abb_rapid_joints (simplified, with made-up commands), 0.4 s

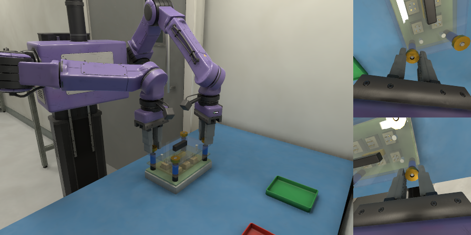R joints 97 13 82 83 -52 -101 -85, 503 19 114, 0 0 -100, 10 -99 0, 27. L joints 136 -7 3 84 20 -60 92, 570 187 113, 0 0 -100, -95 31 0, 26. Torso joints 689. Base. Camera 1050 -369 457, -70 62 -35, 66 75 1
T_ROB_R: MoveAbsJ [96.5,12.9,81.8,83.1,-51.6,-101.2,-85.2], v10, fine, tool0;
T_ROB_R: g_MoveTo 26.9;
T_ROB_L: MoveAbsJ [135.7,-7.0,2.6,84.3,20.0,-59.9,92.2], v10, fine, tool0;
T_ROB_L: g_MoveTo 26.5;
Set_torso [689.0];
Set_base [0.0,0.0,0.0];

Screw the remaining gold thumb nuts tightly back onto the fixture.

T_ROB_R: MoveAbsJ [104.5,10.9,72.1,83.0,-46.2,-92.4,-35.3], v100, fine, tool0;
T_ROB_R: g_MoveTo 0.0;
T_ROB_L: MoveAbsJ [134.3,3.0,12.2,84.3,2.8,-60.9,47.9], v100, fine, tool0;
T_ROB_L: g_MoveTo 0.0;
